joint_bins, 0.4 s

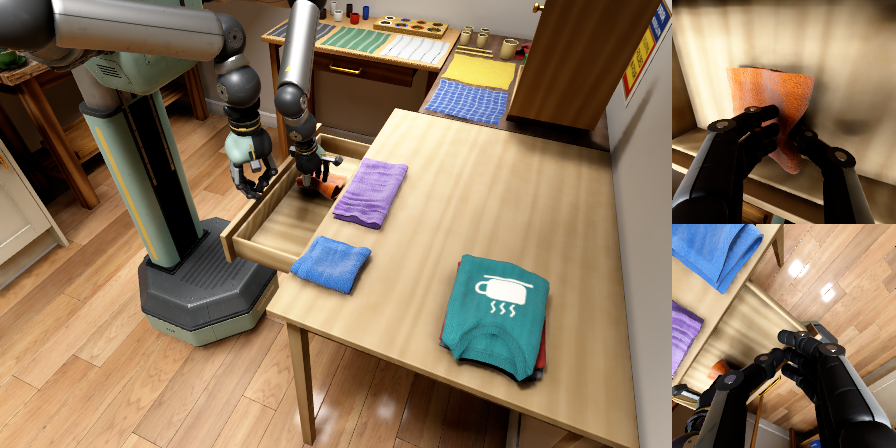R joints 124 42 -125 116 -69 17 -66, 482 -235 942, -1 0 -100, -71 -71 0, 0, tips 0 -8 144, 23 3 146, 0 6 148, -23 2 146. L joints 95 -4 -127 84 -71 8 -93, 486 54 752, 0 30 -95, -1 -95 -30, 8, tips 0 14 146, 23 -15 146, 0 -11 147, -23 -14 146. Torso joints 686. Base. Camera 905 -811 1508, -27 66 -70, 92 38 1

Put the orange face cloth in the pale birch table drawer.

128 128 128 128 128 128 128 0 128 128 128 128 128 128 128 128 128 128 128 128 125 123 128 121 128 129 128 0 128 128 128 128 128 128 128 128 128 128 128 128 128 128 128 128
